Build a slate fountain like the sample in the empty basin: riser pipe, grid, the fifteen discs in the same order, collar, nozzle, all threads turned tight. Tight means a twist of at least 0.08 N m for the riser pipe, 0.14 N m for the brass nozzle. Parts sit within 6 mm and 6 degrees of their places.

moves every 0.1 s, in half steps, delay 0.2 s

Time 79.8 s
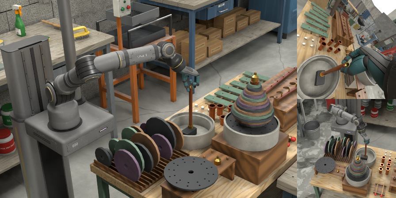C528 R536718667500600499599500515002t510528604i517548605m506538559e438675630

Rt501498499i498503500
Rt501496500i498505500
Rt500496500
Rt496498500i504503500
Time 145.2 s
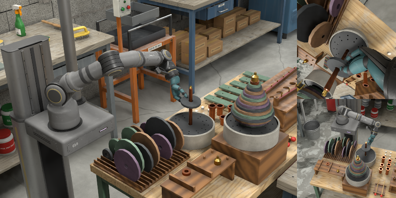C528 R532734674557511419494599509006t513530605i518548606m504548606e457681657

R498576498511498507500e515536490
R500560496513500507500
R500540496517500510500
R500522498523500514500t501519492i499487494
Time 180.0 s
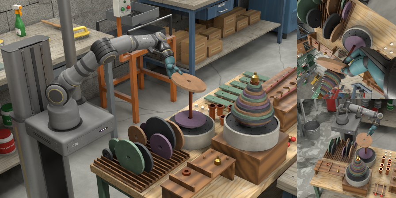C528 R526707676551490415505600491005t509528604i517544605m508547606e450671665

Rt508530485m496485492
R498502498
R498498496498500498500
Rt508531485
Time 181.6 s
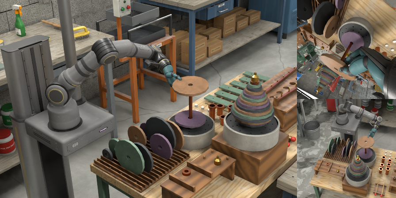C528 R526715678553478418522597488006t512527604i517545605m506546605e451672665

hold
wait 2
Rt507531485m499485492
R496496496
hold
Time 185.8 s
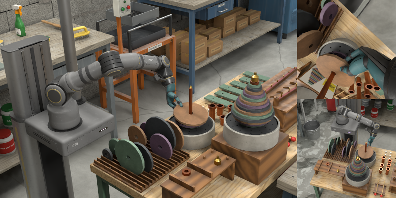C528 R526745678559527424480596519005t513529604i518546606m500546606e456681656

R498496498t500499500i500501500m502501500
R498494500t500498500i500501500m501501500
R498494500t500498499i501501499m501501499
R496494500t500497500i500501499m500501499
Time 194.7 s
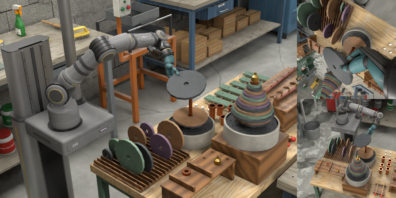C528 R525706676549493413503600494004t516531605i517550605m501546604e449670665

R503518508t499533482i499478490m503490495
R500508500494498497500
hold
Rt498533482i498479490m501487493
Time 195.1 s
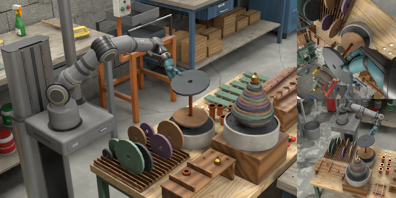C528 R527709681556483419510599486005t516531605i518550605m503547605e450671668

hold
R498496498498500498500m499485492
hold
R500500500496500500500
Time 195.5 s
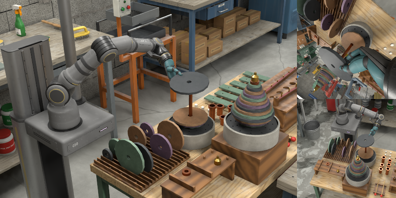C528 R527709680556482419510598485006t515531605i518549605m508549605e450671668

R504506502492500501500
R506510503490500501500m502487494
R508510505488500501500
R506514503
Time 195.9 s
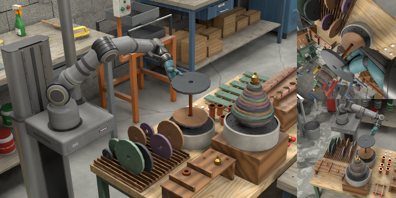C528 R528710681556481419509598483005t513531605i517549605m502548605e450672669

R502520500e514518503
R500524498498500500500m502486493
R498524496500500500500
R498526498502500500500
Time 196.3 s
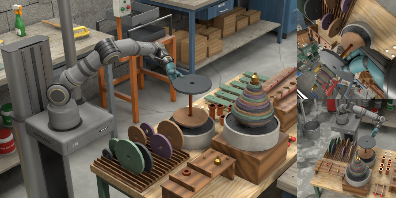C528 R529713682556478420508598479005t512531605i517549605m503548605e453674670

R498528498504500502500t504534482i499483492m499484492
R498538498508498503500t507533482m498482490
R498554498512498505500
R498570498513498507500t513532483m501480489
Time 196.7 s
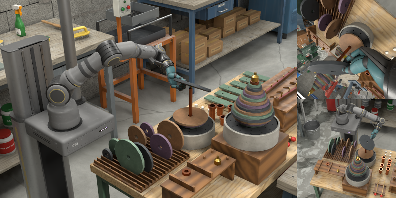C528 R529718681556480420507598481004t505532604i517545604m505552606e454676670

R498580500517498508500
R498584504519496510500t518532484i500488494m501478488e518528484
R498574496519498508500t522529485m503477487
R499558490521500508500t526529485i500492496m503478487
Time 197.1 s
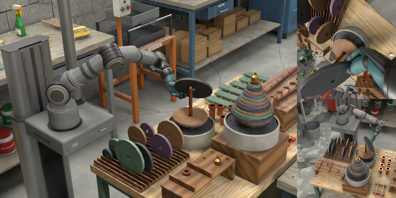C528 R529731682558488419504599488000t497535601i517542603m502553607e456679669

R499536494527500511500t521530486i500491495m501482492
R498526496535500516500
R500522496540502520500
R501516492538502520500
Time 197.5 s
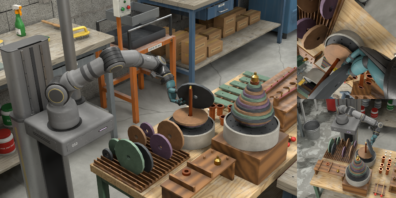C528 R528739682560501420498600500000t493533600i517534599m505547606e458682666

R503512490532502517500
R503510492523502512500
hold
R503508492505504507500
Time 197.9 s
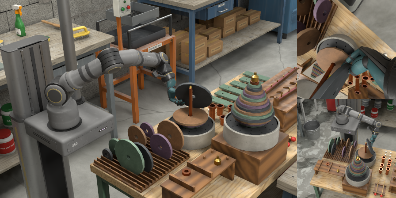C528 R528741682559522423489597520000t490536598i517533598m506545605e456680660

hold
R501508490
hold
R501506490500502504500
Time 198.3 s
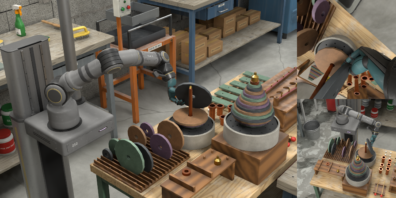C528 R528741683559526423488597523000t490538598i517533598m506545605e456680659

R501504492497502506500
R501498492493502507500
R501492494487502509500
R501486494483500508500
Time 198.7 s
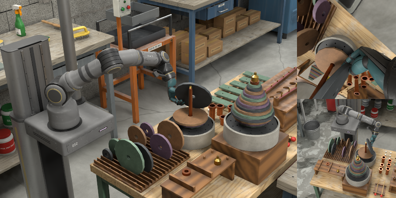C528 R528741682559525423487597522000t490538598i517533598m506545605e456680659

R501482494483500508500
R500482496485500507500
R498484496487500507500
R498488498489500505500
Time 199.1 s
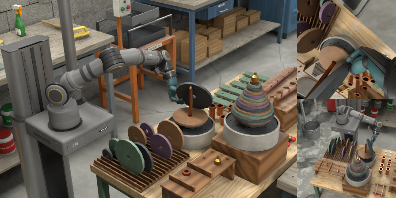C528 R529739682559520421484598513000t492540598i517535599m507547605e457681662

hold
hold
hold
hold
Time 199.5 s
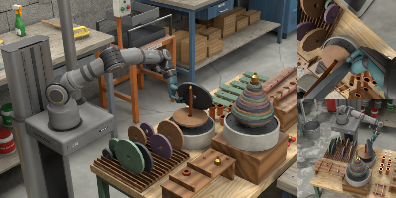C528 R529737682558517421481598508000t492541598i517535599m507548606e457681664

R498498498494498503500
R498498498487496507500
R496496498477492512500e509516515
R496496500470490517500
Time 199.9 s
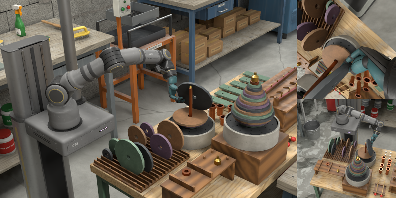C528 R529737682559517421480598506000t493541598i517535600m507548606e457681665

R496496500466490521500t523525488i500492495m497486493
R496496500464488520500
R494496499464488520500
R496496502464488520500
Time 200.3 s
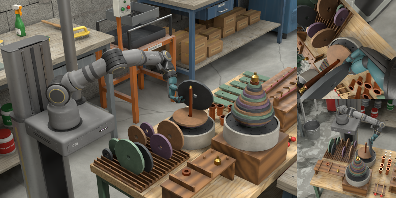C528 R528736683562509422471595488000t491540598i517535600m504549606e459684668

R496494502464488520500
R496494500464488518500
R496496498468490517500e499508526
R496496498477492512500
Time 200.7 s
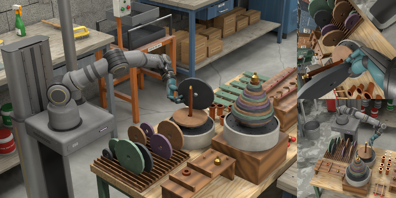C528 R528735683567500426461585465000t490539598i517536600m501548606e460687673

R496496498485496507500
hold
hold
hold
